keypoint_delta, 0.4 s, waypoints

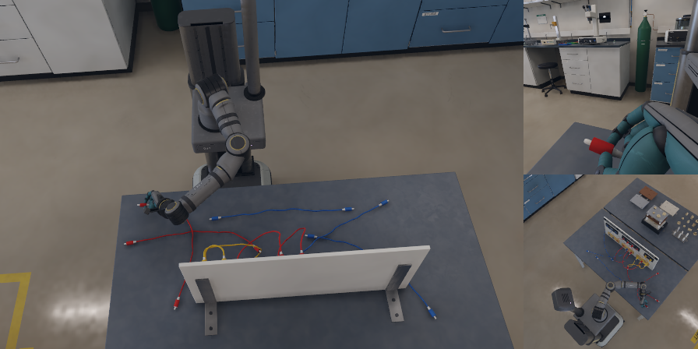R -481 1530 857, -73 69 -4, -5 0 100, 2, tips 14 27 90, 15 47 91, 5 36 54. Base. Camera 1574, -3 84 54, 100 3 0

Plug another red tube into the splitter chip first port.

R504482499500498496500500487t502514493i503487491m500501499 B500500500
